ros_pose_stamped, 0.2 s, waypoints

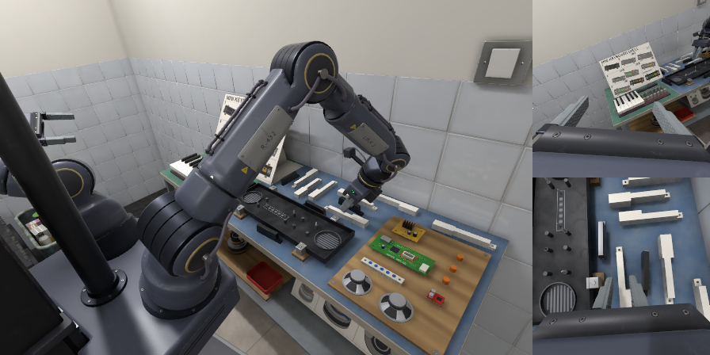R 516 -342 42, 11 44 -89, 97 -25 0, 27. L 216 486 297, 87 -44 -22, -49 -78 -38, 110. Base. Camera -137 -533 546, 70 51 -51, 54 -84 -10
right_pose: {position: {x: 0.5159, y: -0.3424, z: 0.0425}, orientation: {x: -0.769, y: -0.595, z: -0.185, w: 0.144}}
right_gripper: {position: 0.0267}
left_pose: {position: {x: 0.2164, y: 0.4858, z: 0.2967}, orientation: {x: 0.708, y: -0.327, z: 0.626, w: 0.023}}
left_gripper: {position: 0.1100}
base: {forward: 0.0000, left: 0.0000, turn_left: 0.000}

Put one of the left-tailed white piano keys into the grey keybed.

right_pose: {position: {x: 0.5165, y: -0.3383, z: 0.0333}, orientation: {x: -0.771, y: -0.592, z: -0.186, w: 0.143}}
left_pose: {position: {x: 0.2168, y: 0.4857, z: 0.2967}, orientation: {x: 0.707, y: -0.328, z: 0.626, w: 0.022}}
base: {forward: 0.0002, left: 0.0004, turn_left: 0.001}
